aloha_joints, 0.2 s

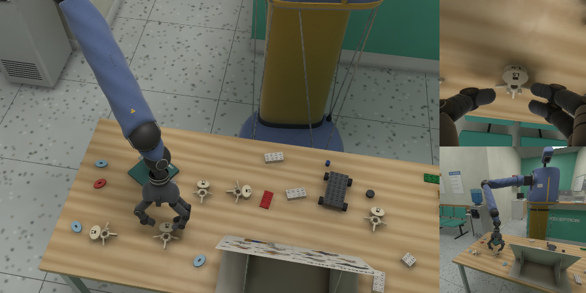R joints 82 58 -122 95 -34 -19 32, 763 -480 62, 33 1 -94, 0 100 1, 52, tips 0 -38 162, 15 36 163, -15 36 163. Torso joints 856. Base. Camera 1376 -249 1415, -56 -5 -83, -6 100 -1
[1.427, 1.016, -2.136, 1.665, -0.596, -0.325, 0.553, 0.34, 0.000, -0.038, 0.162, 0.015, 0.036, 0.163, -0.015, 0.036, 0.163, 0.856, 0.000, 0.000, 0.000]

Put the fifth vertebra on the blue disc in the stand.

[1.416, 1.016, -2.138, 1.658, -0.573, -0.326, 0.534, 0.34, 0.000, -0.038, 0.161, 0.015, 0.037, 0.163, -0.015, 0.037, 0.163, 0.856, 0.000, 0.000, 0.000]
